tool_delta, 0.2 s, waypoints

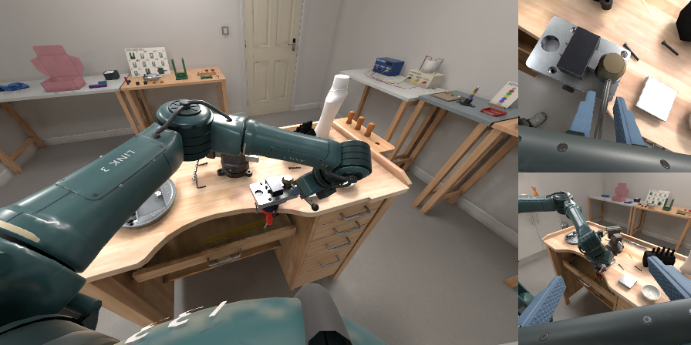R 403 129 193, -82 27 50, 45 -24 86, 110. L 115 393 372, -28 85 45, 84 -1 55, 25. Base. Head 14 41. Camera 775, 0 66 75, 100 0 0

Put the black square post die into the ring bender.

R500500500 L499500500500501500500 B500500500
